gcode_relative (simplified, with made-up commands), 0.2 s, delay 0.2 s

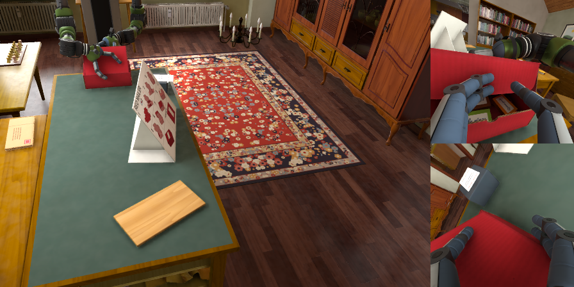R 700 -29 102, 32 65 -69, 48 -74 -47, 100, tips 0 -59 146, 12 58 147, -12 57 147. L 555 -52 146, 91 -42 -9, -40 -90 14, 28, tips 0 23 145, 12 -22 147, -12 -21 147. Base. Camera 2459 -90 942, -74 29 -61, 32 95 6

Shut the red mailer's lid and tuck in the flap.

T1 G91 G1 X-2.1 Y0.7 Z-3.1 A-0.8 B-1.6 C2.3 S99.4
T1 M100 (middle) 0.0 1.0 -0.1
T2 G91 G1 X-3.5 Y-0.5 Z-6.6 A-0.5 B0.0 C0.2 S30.8
